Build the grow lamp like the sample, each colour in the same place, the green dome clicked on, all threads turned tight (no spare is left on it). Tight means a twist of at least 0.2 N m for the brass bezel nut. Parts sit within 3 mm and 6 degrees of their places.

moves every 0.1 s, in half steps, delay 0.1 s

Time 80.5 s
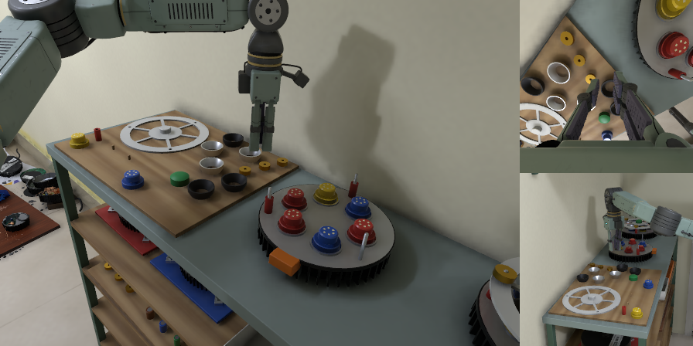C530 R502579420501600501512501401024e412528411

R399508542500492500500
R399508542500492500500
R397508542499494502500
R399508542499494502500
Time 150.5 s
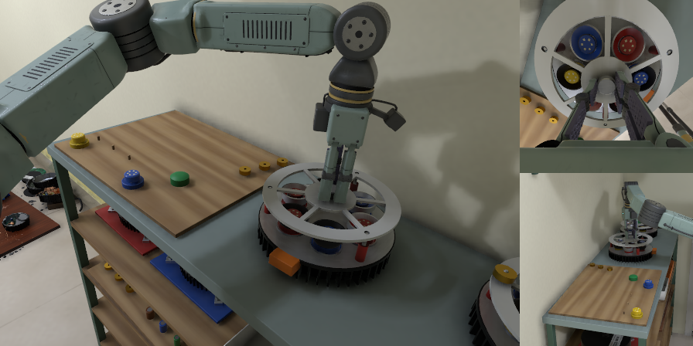C530 R536580379500600500488500401028e449529403

R500510500
R500510500
R498510500
R498512500
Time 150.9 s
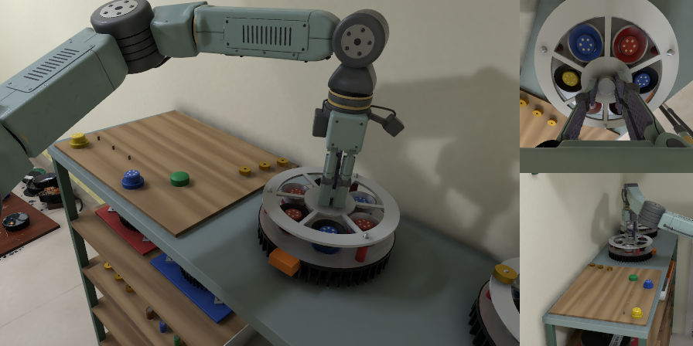C530 R536582379500600500488500401028e449530404

R500508500
hold
hold
R500502500500500500511
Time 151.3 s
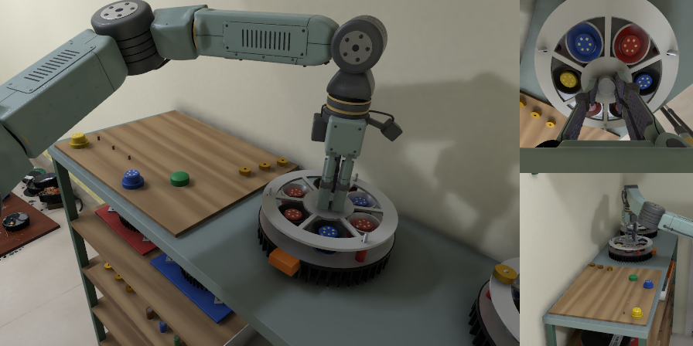C530 R536584379500600500488500401028e449531404

hold
hold
hold
hold
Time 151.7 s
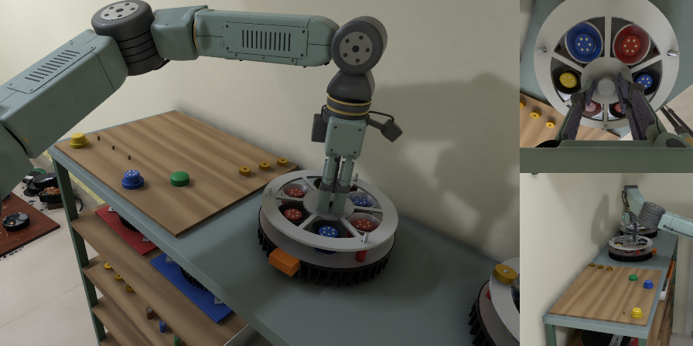C530 R536584379500600500488500401039e449531404

hold
R499480504
R495462512
R481464540500498500497
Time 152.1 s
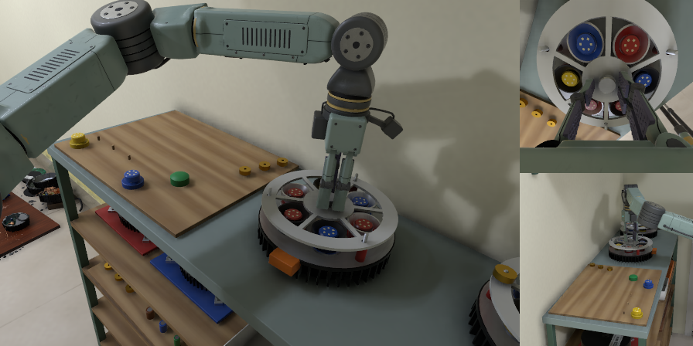C530 R536582380500600500488500401039e449530404

R467482572500496500500
R457500593500496500500
R453508600500496500500
R453514600500494500500
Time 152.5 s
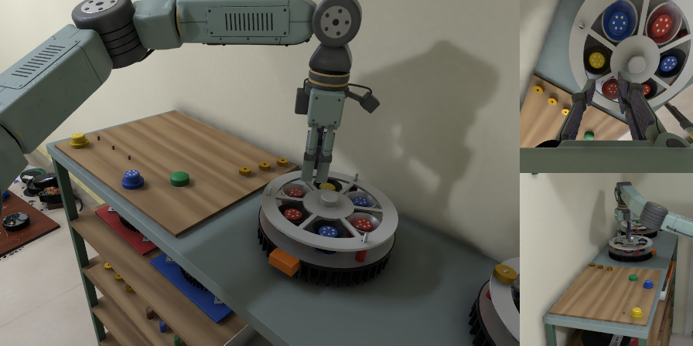C530 R528579395500600500491500400036e441529407

R453516600
R454520598500496502500
R454524598500496502500
R455528600500494500500
